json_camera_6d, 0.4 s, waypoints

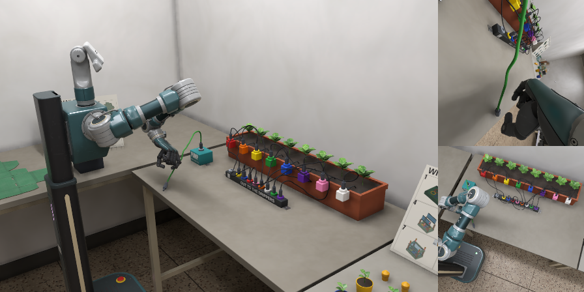R -226 104 1899, -12 99 -13, 94 7 -34, 17, tips 17 24 106, 17 69 108, 7 43 74, -10 41 66, -21 39 59. Base. Camera 836, -4 -93 -35
{"arm": {"position": [-0.226, 0.104, 1.899], "rotation": [0.326, 0.158, 0.932, 0.938, 0.067, -0.340], "gripper": 0.017, "thumb": [0.017, 0.024, 0.106], "index": [0.017, 0.069, 0.108], "middle": [0.007, 0.043, 0.074], "ring": [-0.010, 0.041, 0.066], "little": [-0.021, 0.039, 0.059]}, "base": [0.000, 0.000, 0.000]}

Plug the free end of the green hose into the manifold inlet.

{"arm": {"position": [-0.238, 0.147, 1.885], "rotation": [0.235, 0.358, 0.904, 0.962, 0.048, -0.269], "gripper": 0.017, "thumb": [0.017, 0.024, 0.106], "index": [0.017, 0.069, 0.108], "middle": [0.007, 0.043, 0.074], "ring": [-0.010, 0.041, 0.067], "little": [-0.021, 0.039, 0.059]}, "base": [0.000, 0.000, 0.000]}
